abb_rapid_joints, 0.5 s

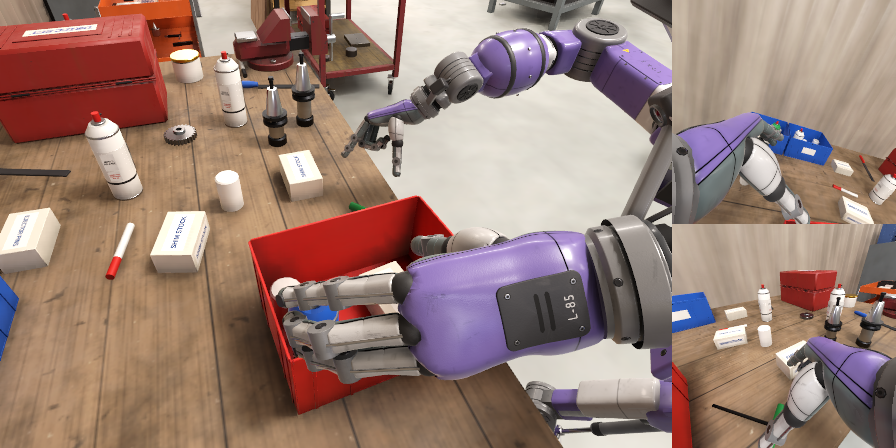R joints 132 52 -103 104 -106 41 -100, 603 -106 125, 6 57 -82, 99 -10 0, 72, tips 15 -12 123, 15 106 124, 6 43 74, -10 40 66. L joints 44 87 44 134 70 -97 110, 410 364 375, 76 -30 -58, -44 -89 -13, 96, tips 15 12 123, 21 -106 124, 4 -106 125, -13 -107 122. Torso joints 391. Camera 340 544 601, 34 -65 -68, -89 -46 0
T_ROB_R: MoveAbsJ [132.4,52.4,-102.8,104.3,-105.6,40.7,-100.0], vmax, fine, tool0;
T_ROB_R: g_MoveTo 72.1;
T_ROB_R: Set_thumb [14.9,-12.5,122.9];
T_ROB_R: Set_index [15.0,105.7,123.7];
T_ROB_R: Set_middle [6.2,43.5,73.9];
T_ROB_R: Set_ring [-10.1,40.0,65.7];
T_ROB_L: MoveAbsJ [43.5,87.0,44.2,134.2,70.5,-97.4,110.0], vmax, fine, tool0;
T_ROB_L: g_MoveTo 96.0;
T_ROB_L: Set_thumb [15.0,12.0,123.1];
T_ROB_L: Set_index [21.1,-105.6,124.2];
T_ROB_L: Set_middle [4.0,-106.2,125.3];
T_ROB_L: Set_ring [-12.6,-106.9,121.5];
Set_torso [390.7];

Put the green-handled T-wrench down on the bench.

Stop;
